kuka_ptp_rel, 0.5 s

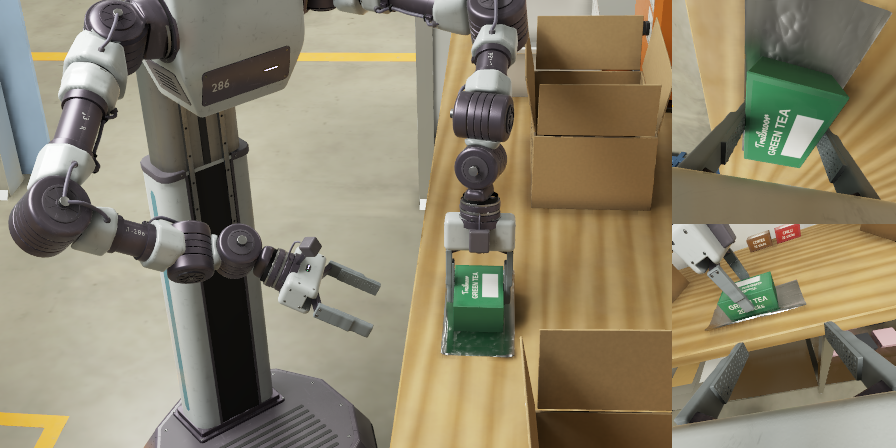R joints 59 47 -110 114 19 -26 60, 517 -51 900, 63 64 -44, 71 -70 0, 104. L joints 88 24 -110 82 -58 -2 104, 590 122 878, 15 -15 -98, 70 72 0, 80. Torso joints 776. Camera 1676 -905 1923, -70 49 -52, 60 80 -6

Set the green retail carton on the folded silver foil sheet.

R: PTP_REL {A1 0.02, A2 -0.02, A3 0.01, A4 -0.04, A5 -0.04, A6 0.02, A7 0.05}
L: PTP_REL {A1 -0.06, A2 -0.14, A3 -0.03, A4 -0.36, A5 0.00, A6 0.15, A7 -0.17}
L: GRIP(98.9)
